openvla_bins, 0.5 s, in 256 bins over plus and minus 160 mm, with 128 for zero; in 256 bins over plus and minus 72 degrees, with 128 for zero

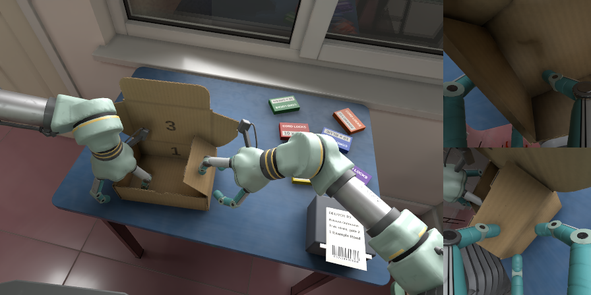R -19 69 619, -73 23 64, 66 43 61, 59, tips 0 -36 138, 33 19 139, -33 19 139. L -243 88 669, -9 56 82, 99 17 -1, 88, tips 0 51 146, 45 -26 147, -45 -26 146. Base. Camera 620, 2 -58 -81

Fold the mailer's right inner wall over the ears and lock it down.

123 138 140 121 173 104 108 128 127 128 128 128 128 128 128 128 128 128 128 128 128 128 166 128 128 128 128 128 128 128 128 128 128 128 128
